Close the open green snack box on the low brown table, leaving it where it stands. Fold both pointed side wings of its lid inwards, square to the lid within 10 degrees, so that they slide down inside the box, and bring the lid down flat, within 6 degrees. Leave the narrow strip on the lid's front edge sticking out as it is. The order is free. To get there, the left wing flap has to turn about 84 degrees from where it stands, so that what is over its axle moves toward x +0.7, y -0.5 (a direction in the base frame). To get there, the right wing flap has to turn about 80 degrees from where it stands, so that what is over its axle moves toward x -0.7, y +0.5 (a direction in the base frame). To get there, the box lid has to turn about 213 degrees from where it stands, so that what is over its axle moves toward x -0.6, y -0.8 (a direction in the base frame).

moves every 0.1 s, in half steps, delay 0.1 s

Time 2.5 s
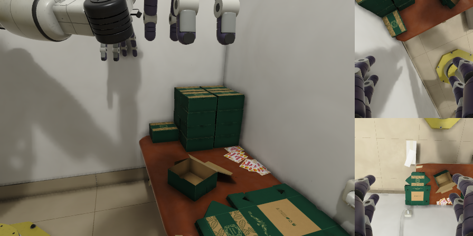C520 R500498356500600500469500595202t529383735i529616735m471616735r471384735e416437276 L429523533501600500482500402201t529617735i529383734m471383734r471617734e449490428

R500478500e500472500 L500476500e495470496
R500488500500500500500e499486497 L500488500
hold
hold
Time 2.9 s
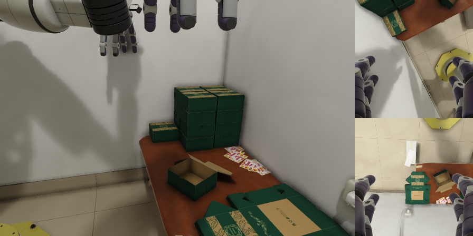C520 R500495356500600500469500595202t529383735i529616735m471616735r471384735e416432276 L429519533500600500482500402201t529617735i529383734m471383734r471617734e448484428

hold
hold
R500502500500498500500 L506498500501500498500
R499516502502486494500 L539498501499494491500
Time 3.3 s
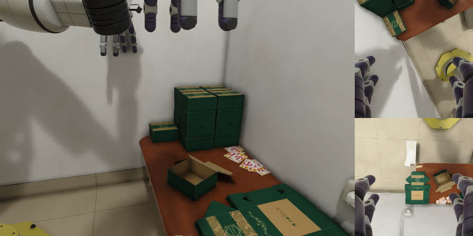C520 R500495356500600500469500595202t529383735i529616735m471616735r471384735e416432276 L429519533500600500482500402201t529617735i529383734m471383734r471617734e448484428

R496534505505470489500 L577496502497490486500
R495548507504458484500 L610498506497486481500
R495558511506452481500 L632500511498482478500
R494562515505446478500 L638502516502482475500
